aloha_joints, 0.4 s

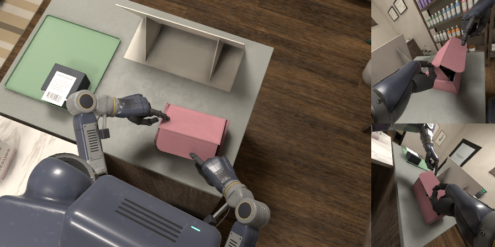R joints 18 -21 -26 124 37 -70 -57, 323 -1 1006, 17 29 -94, 49 80 34, 0, tips 33 78 94, 29 110 121, 5 40 64, -10 37 59, -22 38 55. L joints 34 4 5 106 55 -104 -59, 378 229 1004, 3 -33 -94, -73 64 -25, 0, tips 32 -78 94, 29 -108 123, 5 -40 64, -10 -38 59, -22 -38 55. Torso joints 723. Base. Camera 80 -52 2096, 30 15 -94, 46 -89 0
[0.588, 0.076, 0.079, 1.857, 0.960, -1.821, -1.025, 0.00, 0.032, -0.078, 0.094, 0.029, -0.108, 0.123, 0.005, -0.040, 0.064, -0.010, -0.038, 0.059, -0.022, -0.038, 0.055, 0.322, -0.374, -0.462, 2.156, 0.646, -1.228, -1.000, 0.00, 0.033, 0.078, 0.094, 0.029, 0.110, 0.121, 0.005, 0.040, 0.064, -0.010, 0.037, 0.059, -0.022, 0.038, 0.055, 0.723, 0.000, 0.000, 0.000]

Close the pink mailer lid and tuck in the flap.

[0.586, 0.075, 0.075, 1.858, 0.951, -1.825, -1.029, 0.00, 0.032, -0.078, 0.094, 0.029, -0.107, 0.122, 0.005, -0.040, 0.064, -0.010, -0.037, 0.059, -0.022, -0.037, 0.055, 0.324, -0.327, -0.477, 2.072, 0.655, -1.177, -1.000, 0.00, 0.033, 0.078, 0.094, 0.029, 0.110, 0.121, 0.005, 0.040, 0.064, -0.010, 0.037, 0.059, -0.022, 0.038, 0.055, 0.723, 0.000, 0.000, 0.000]
